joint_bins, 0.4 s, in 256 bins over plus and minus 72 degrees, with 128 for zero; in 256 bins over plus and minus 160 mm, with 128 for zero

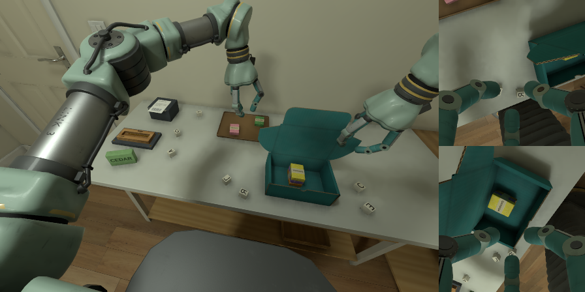R joints 110 53 -94 102 -107 104 23, 501 -259 1054, 12 18 -98, -99 12 -9, 32, tips 0 -24 146, 21 12 146, -21 12 146. L joints 106 11 -95 58 -101 108 -65, 600 28 1057, -4 -21 -98, 22 -96 20, 32, tips 0 24 147, 20 -12 147, -21 -12 147. Torso joints 333. Base. Camera 107 14 1371, 70 14 -70, 19 -98 0

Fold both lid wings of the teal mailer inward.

128 135 122 106 135 130 54 57 128 128 128 128 128 128 128 128 128 122 124 134 128 128 118 155 58 128 128 128 128 128 128 128 128 128 128 128 128 128
